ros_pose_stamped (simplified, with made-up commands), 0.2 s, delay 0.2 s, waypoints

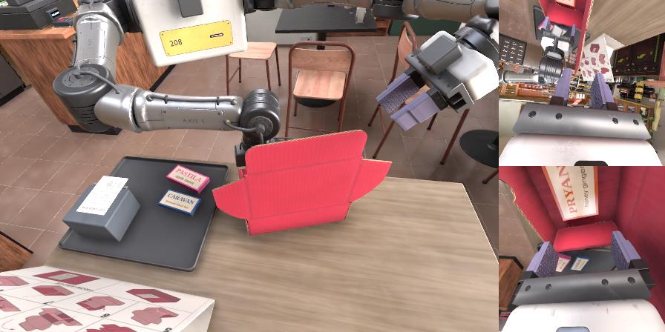R 533 55 983, -1 -11 -99, 100 -9 0, 89. L 646 256 1195, -10 -70 -71, 99 -9 -5, 35. Camera 917 -16 1434, -68 10 -72, 23 97 -8
right_pose: {position: {x: 0.5331, y: 0.0546, z: 0.9833}, orientation: {x: 0.738, y: 0.672, z: -0.039, w: 0.038}}
right_gripper: {position: 0.0888}
left_pose: {position: {x: 0.6463, y: 0.2556, z: 1.1948}, orientation: {x: 0.676, y: 0.630, z: -0.297, w: 0.240}}
left_gripper: {position: 0.0346}

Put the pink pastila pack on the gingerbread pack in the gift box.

right_pose: {position: {x: 0.5124, y: -0.0324, z: 0.9799}, orientation: {x: 0.739, y: 0.671, z: -0.040, w: 0.038}}
left_pose: {position: {x: 0.6460, y: 0.2559, z: 1.1947}, orientation: {x: 0.676, y: 0.630, z: -0.297, w: 0.240}}
